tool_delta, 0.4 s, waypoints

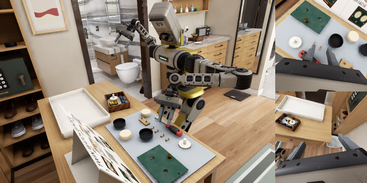R -159 252 1461, -63 67 -38, -72 -33 61, 110. L 86 498 691, -34 80 -50, -83 0 56, 38. Base. Camera 1408, -4 43 90, 100 8 0

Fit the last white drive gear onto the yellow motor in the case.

R500500500 L511394518504499494500 B500500500
